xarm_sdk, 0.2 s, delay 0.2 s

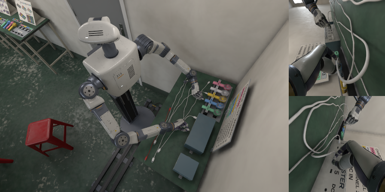R 547 117 55, 78 24 -57, -24 97 7, 4, tips 16 33 124, 16 59 125, 6 45 62, -10 43 56, -22 42 51. L 485 419 52, 84 11 -53, -20 97 -11, 2, tips 15 -34 124, 16 -57 126, 7 -45 62, -10 -43 55, -22 -42 50. Base. Camera 647 -280 1214, -41 30 -86, 73 68 -11
right.set_servo_cartesian([547.2, 116.7, 55.2, 173.2, 54.6, -171.6])
right.set_gripper_position(36)
right.move_thumb(16.5, 33.1, 124.5)
right.move_index(15.7, 59.0, 125.4)
right.move_middle(6.5, 45.4, 62.4)
right.move_ring(-10.0, 43.4, 55.9)
right.move_little(-21.8, 41.7, 50.7)
left.set_servo_cartesian([485.2, 419.4, 52.0, -168.2, 57.1, -158.6])
left.set_gripper_position(17)
left.move_thumb(14.8, -34.1, 123.9)
left.move_index(16.0, -57.0, 125.7)
left.move_middle(6.6, -45.2, 62.1)
left.move_ring(-10.0, -43.4, 55.5)
left.move_little(-21.8, -41.9, 50.3)
base.move(0.0, 0.0, 0.0)

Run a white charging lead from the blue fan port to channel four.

right.set_servo_cartesian([555.3, 117.5, 55.0, 173.7, 54.9, -171.1])
right.set_gripper_position(0)
right.move_thumb(16.5, 46.1, 120.5)
right.move_index(17.6, 47.3, 121.5)
right.move_middle(6.4, 45.4, 62.4)
right.move_ring(-10.1, 43.6, 55.8)
right.move_little(-21.2, 41.1, 50.8)
left.set_servo_cartesian([492.3, 421.7, 52.0, -170.7, 57.5, -161.5])
left.set_gripper_position(0)
left.move_thumb(17.0, -46.1, 120.0)
left.move_index(18.0, -45.4, 121.3)
left.move_middle(6.6, -45.2, 62.0)
left.move_ring(-10.1, -43.5, 55.1)
left.move_little(-21.4, -41.9, 50.4)
base.move(0.0, 0.1, 0.0)
